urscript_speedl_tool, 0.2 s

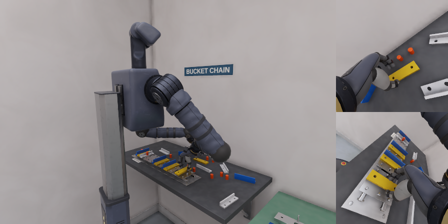R 95 565 1139, -1 100 0, -66 -1 75, 28, tips 15 24 124, 24 68 125, 7 68 125, -10 42 56, -22 41 51. L 214 574 1356, 1 100 1, -73 1 -69, 42, tips 15 -19 124, 23 -75 125, 6 -75 125, -10 -40 66, -21 -39 59. Base. Camera 617, 0 18 98, 100 2 0

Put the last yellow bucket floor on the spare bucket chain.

speedl(in_tool([-0.003, -0.001, 0.022, 0.00, 0.00, 0.00]), a=5) # right
rq_move(219) # right
set_thumb([0.000, 0.000, 0.000]) # right
set_index([0.000, 0.000, 0.000]) # right
set_middle([0.000, 0.000, 0.000]) # right
set_ring([0.000, 0.000, 0.000]) # right
set_little([0.000, 0.000, 0.000]) # right
speedl(in_tool([-0.003, 0.000, 0.066, 0.00, 0.00, 0.00]), a=5) # left
rq_move(143) # left
set_thumb([0.000, 0.000, 0.000]) # left
set_index([0.000, 0.000, 0.000]) # left
set_middle([0.000, 0.000, 0.000]) # left
set_ring([0.000, 0.000, 0.000]) # left
set_little([0.000, 0.000, 0.000]) # left
set_base([0.000, 0.000, 0.00])
